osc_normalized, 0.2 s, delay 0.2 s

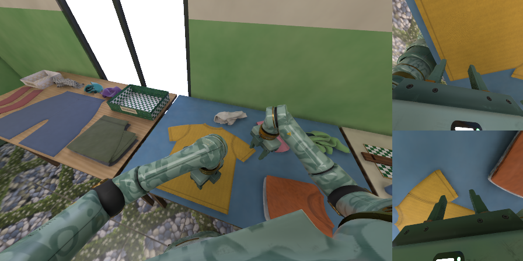R 383 -365 867, -2 0 -100, -99 -11 2, 54. L 311 -101 877, -1 1 -100, 47 -88 -1, 53. Base. Head -14 49. Camera 140 -20 1378, 64 -16 -75, -25 -97 0

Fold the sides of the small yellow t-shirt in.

[0.037, -0.017, -0.034, -0.004, -0.009, 0.173, 0.13, -0.055, -0.039, -0.042, 0.002, 0.002, -0.219, 0.12, 0.000, 0.000, 0.000, 0.000, 0.000]
